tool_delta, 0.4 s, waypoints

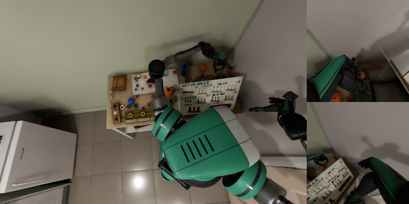R 433 632 216, -32 84 44, 90 13 42, 96, tips 15 -12 123, 21 106 124, 4 106 125, -13 107 122, -28 104 102. L 377 860 561, 15 89 -43, -94 0 -33, 17, tips 17 -24 125, 15 -69 125, 6 -43 69, -10 -41 61, -21 -40 55. Base. Camera 1070, -9 93 36, 100 9 0

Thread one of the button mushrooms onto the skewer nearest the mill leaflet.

R500500500t500500500 L495500508500500500485t501494499i500506499m500500501r500500500l500500500 B500500500
